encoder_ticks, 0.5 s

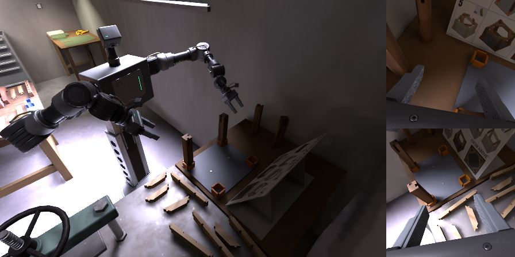R joints 109 56 -75 108 -72 18 -80, 556 -250 1316, 39 55 -73, 82 -58 0, 70. L joints 103 58 -116 102 -36 -24 -58, 667 398 1095, 72 -5 -69, -7 -100 0, 80. Torso joints 840. Base. Camera 1031 -646 1801, -45 64 -63, 83 55 -4
3291,2680,1195,3276,1234,2251,1133,70,3221,2703,728,3206,1635,1773,1387,80,840,0,0,2048

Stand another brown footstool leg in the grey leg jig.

3292,2680,1195,3275,1233,2252,1133,70,3180,2734,705,2985,1737,1925,1258,80,839,0,0,2048
